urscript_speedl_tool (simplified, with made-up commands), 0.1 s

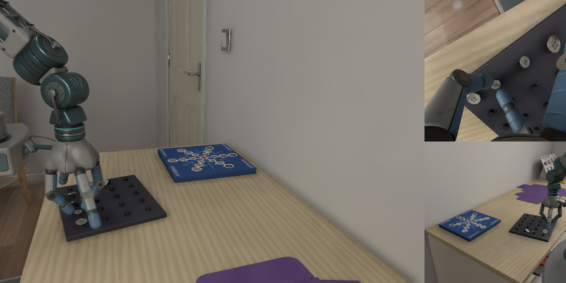R -296 366 662, 0 100 0, 79 0 61, 13, tips 0 -17 158, 124 0 138, 0 16 158, -124 0 138. Base. Camera 403, 1 29 96, 100 -3 0

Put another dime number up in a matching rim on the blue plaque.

speedl(in_tool([0.000, 0.000, 0.000, 0.00, 0.00, 0.00]), a=5)
rq_move(237)
set_thumb([0.000, 0.035, 0.000])
set_index([0.000, 0.000, 0.000])
set_middle([0.000, -0.024, 0.000])
set_ring([0.000, 0.000, 0.000])
set_base([0.000, 0.000, 0.00])
